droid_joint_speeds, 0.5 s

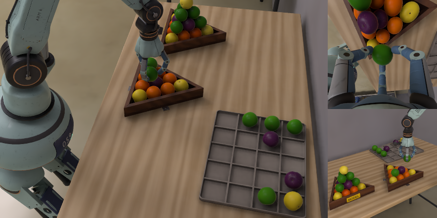R joints -37 11 124 -9 38 81, 295 226 152, 1 0 -100, 79 -61 1, 48, tips 0 -32 146, 28 16 146, -27 16 146. Torso joints 263. Base. Camera 614 -895 1113, -17 69 -70, 97 24 0

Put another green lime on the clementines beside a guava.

[-0.10, 0.04, 0.10, -0.03, -0.13, 0.11, 0.77, 0.000, 0.000, 0.000, 0.000, 0.000, 0.000, 0.000, 0.000, 0.000, 0.000, 0.000, 0.000, 0.000]
